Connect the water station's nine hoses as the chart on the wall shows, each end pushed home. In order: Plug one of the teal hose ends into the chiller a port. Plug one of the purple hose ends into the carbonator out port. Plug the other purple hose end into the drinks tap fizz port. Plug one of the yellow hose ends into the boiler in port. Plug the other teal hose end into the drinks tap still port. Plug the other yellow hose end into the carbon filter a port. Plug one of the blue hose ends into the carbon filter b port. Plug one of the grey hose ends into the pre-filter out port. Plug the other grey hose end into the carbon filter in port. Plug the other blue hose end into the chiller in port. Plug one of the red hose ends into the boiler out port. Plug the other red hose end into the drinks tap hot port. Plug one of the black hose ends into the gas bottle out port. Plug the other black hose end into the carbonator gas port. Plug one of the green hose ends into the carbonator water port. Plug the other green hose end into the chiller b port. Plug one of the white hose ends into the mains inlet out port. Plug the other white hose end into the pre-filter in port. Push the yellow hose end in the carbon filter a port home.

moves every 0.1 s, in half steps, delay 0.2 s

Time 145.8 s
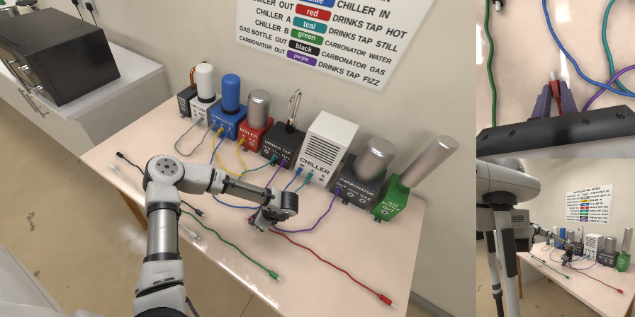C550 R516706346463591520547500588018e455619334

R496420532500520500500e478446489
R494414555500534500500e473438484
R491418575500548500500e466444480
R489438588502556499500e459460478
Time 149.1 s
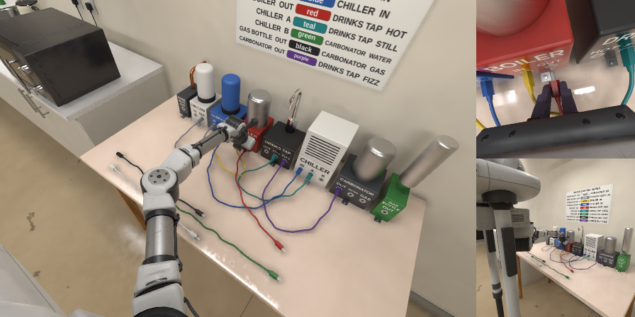C550 R513697429525591534581499442018e451630333

R506500509
R506500509
R507500511
R507500511
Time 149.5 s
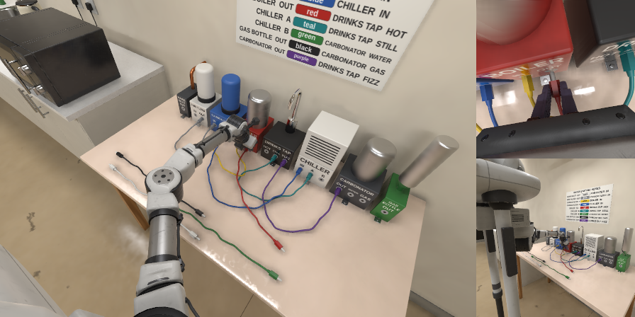C550 R515697430525591534581499442018e454630334

R507500511
R509500512502500499500
R510500514
R509500512
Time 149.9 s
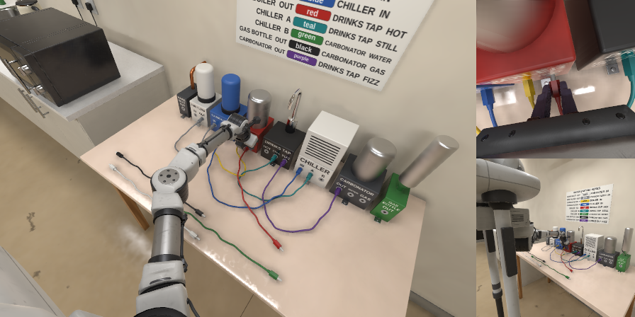C550 R516697432524591533581499442018e457631335

R510500514
R513500517
R513500517
hold
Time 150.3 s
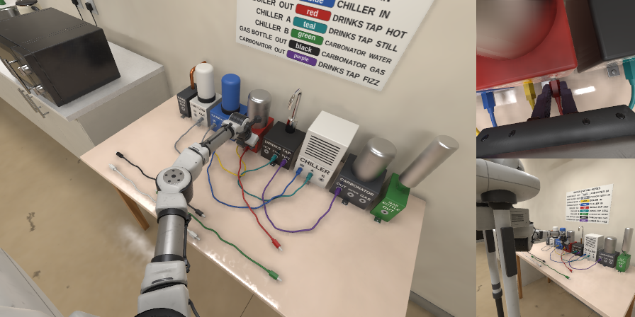C550 R517697433524591533581499442018e460631335

hold
R505500505
R502500501e487492499
R499500498
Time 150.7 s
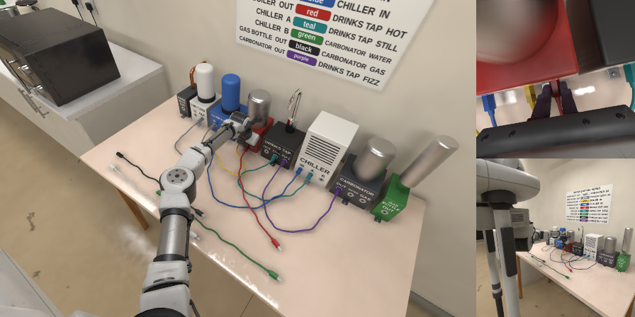C550 R517697434524591533581500442018e462631335

R499500496
hold
hold
R499500498500502500510
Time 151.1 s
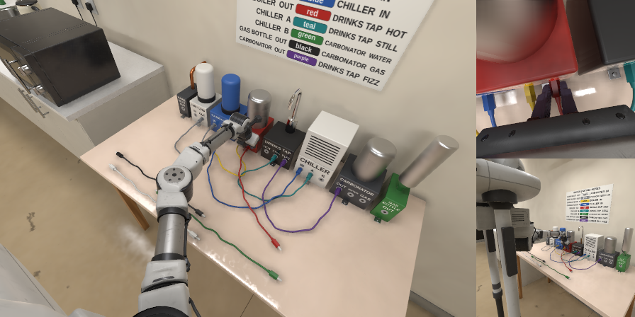C550 R517697433525591534582500442018e460630335

R502500499
hold
hold
R500500500
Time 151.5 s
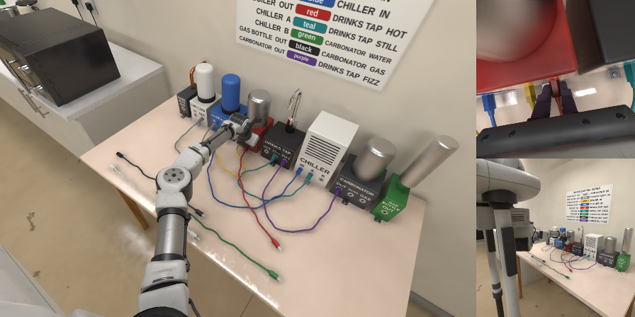C550 R517697434525591534581500442018e460630335

hold
hold
hold
R499482496
R498462486500504500500
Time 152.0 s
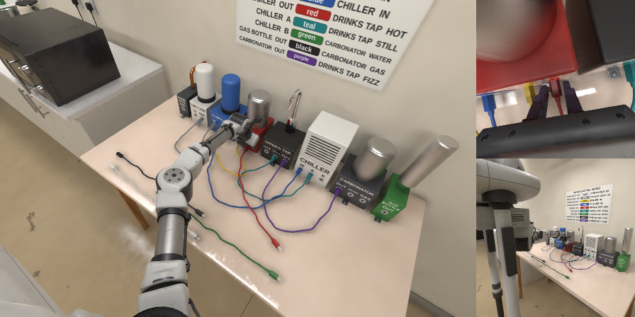C550 R517697433525591534581500441028e460631335

R500446461500516500500
R507444434500532500500
R515456411500548500500
R522472397498556501500e435484480
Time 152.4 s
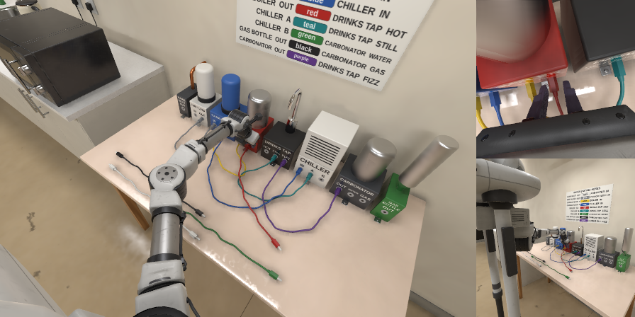C550 R517691430527591533578500438028e454627334

R524486390499560502500e445488482
R526494387501562502500e451502480
R526500387500562500500e457512480
R524504388498562501500e472516487
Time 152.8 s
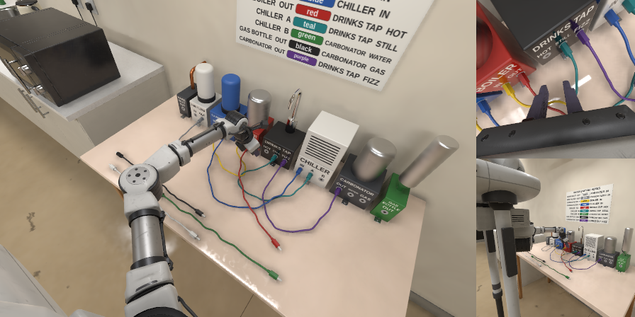C550 R521683409536591521549500413028e440623330

R524506388498562501500e476514488
R523508386498562501500e478516487
R521508385498562501500e485514492
R521510385498562501500e493512496
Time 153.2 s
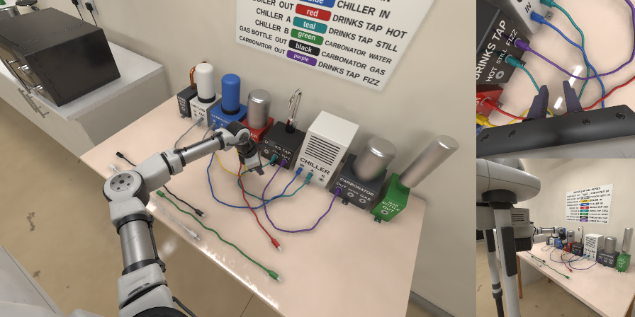C550 R526683385542591503506501400028e432626326

R522514382498562501500
R522516382498562501500
R521518378498560501500e507514502
R520524376500558500500e512510505
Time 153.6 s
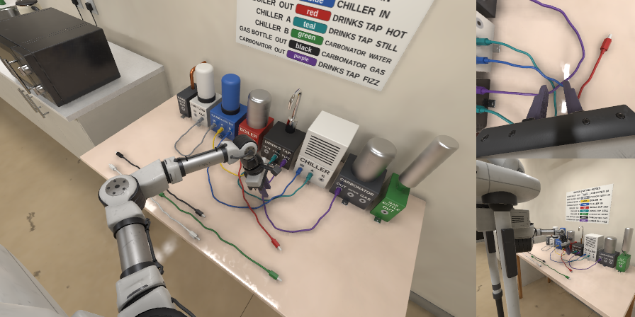C550 R530685361539591484462500407028e430629325

R519528387500552500500
R517530402498542501500
R512524428498528501500
R508520452498516501500
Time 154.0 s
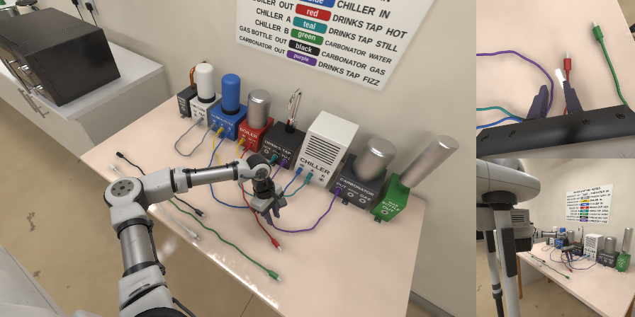C550 R535690336529591470428501431028e432632326

R504512476500508500500
hold
hold
hold
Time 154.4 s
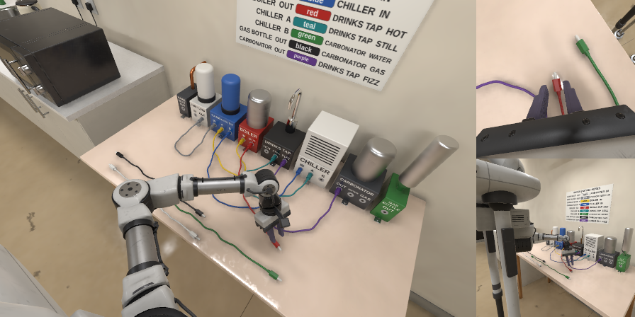C550 R537694324524591466418500443028e434635326

R500518500
R502538499e504514499
R502548499500502500500e508518500
R500548500e506520498
